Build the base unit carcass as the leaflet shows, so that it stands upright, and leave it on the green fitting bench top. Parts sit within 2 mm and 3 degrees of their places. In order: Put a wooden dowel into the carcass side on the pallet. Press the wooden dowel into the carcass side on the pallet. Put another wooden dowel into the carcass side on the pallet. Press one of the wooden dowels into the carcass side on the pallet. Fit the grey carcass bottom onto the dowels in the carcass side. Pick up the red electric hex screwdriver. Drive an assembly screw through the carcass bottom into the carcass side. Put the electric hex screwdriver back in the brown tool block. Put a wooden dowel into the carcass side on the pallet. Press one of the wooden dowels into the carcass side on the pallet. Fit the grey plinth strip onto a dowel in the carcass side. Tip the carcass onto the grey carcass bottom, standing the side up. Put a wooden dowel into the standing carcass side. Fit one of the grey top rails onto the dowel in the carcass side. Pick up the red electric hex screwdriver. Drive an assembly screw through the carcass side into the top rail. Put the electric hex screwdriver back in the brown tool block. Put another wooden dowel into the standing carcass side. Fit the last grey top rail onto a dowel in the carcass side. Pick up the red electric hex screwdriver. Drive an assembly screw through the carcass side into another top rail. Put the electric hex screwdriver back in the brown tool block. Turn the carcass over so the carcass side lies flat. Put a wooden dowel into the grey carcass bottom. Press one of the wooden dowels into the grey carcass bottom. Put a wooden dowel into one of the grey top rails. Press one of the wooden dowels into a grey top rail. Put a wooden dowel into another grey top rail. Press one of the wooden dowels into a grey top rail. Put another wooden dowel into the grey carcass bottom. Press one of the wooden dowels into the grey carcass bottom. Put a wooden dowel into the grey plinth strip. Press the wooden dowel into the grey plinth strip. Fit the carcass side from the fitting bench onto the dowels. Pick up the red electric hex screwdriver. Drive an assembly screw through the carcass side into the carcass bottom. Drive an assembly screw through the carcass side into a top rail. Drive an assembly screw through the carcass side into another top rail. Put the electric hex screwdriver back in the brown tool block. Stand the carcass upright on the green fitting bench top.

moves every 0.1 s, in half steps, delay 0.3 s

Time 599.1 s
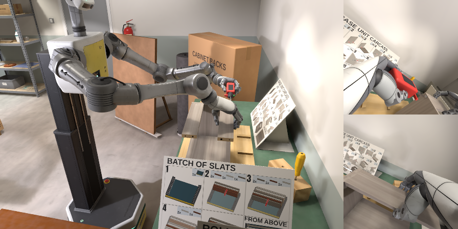C527 R552620475510597524597495478053t513518634i525587635m506587635r489588631e435570443 L574617557482514403402500518035t515473633i526422636m506422636r489435630e476618647

Rt506554478 L495496496
Rt506554478 L496496499
Rt505554478
Rt505554478
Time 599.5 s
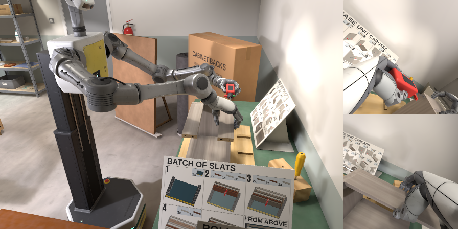C527 R552620475510597524597495478053t513518634i525587635m506587635r489588631e435570443 L574617556482512402402501518035t515473633i526422636m506422636r489435630e476619646

Rt505554478i497466491
Rt505554478
Rt505554478 L495494502
Rt505554478m500481495
Rt505554478 L493494502
Rt505554478 L494494500
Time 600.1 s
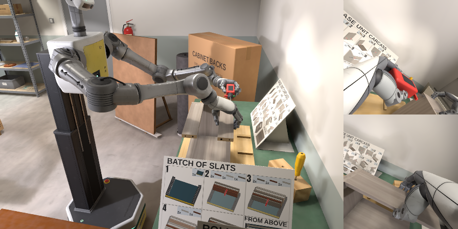C527 R552620475510597524597495478053t513518634i525587635m506587635r489587631e435570443 L574617555482512402402500518035t515473633i526422636m506422636r489435630e476619646

R498496506t505554477 L494496498
Rt505554478
R497496507t505554477r501491499 L496496499
R498496510t505554477 L495494496
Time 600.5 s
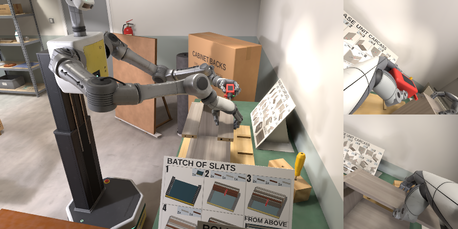C527 R552620475510597524597495478053t513517634i525587635m507587635r489587631e435570444 L573617555482512402402500518035t515473633i526422636m506422636r489435630e476619646

Rt505554477 L493494495
R499496513t505554477 L494496493
Rt505554477r500491499 L493496491
R499496513t505554477
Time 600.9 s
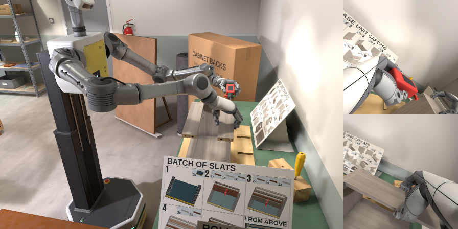C527 R552620475510597523597495478053t513517634i525587635m507587635r489587631e435570444 L573617555483512402402500518035t515473633i526422636m506422636r489435630e476619646

Rt505554477 L492496493
Rt505554477 L493494491
Rt505554477 L493494491t510450475i498535488m501520493r500499501
Rt505554478 L492494488
